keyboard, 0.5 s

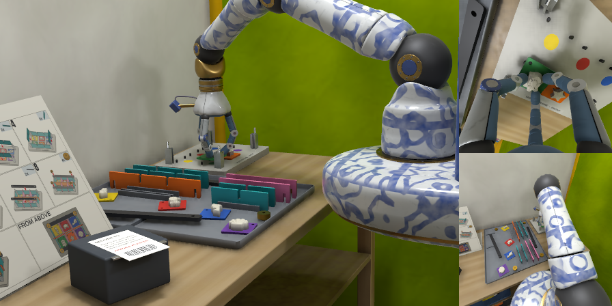R -56 437 1844, 0 100 -1, 42 1 91, 29, tips 0 -23 146, 19 11 146, -20 12 146. Base. Camera 1286, -1 24 97, 100 4 0

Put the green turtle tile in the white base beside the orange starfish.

> d3 f9 s9 i1 q1 x15 middle -1 -1 1
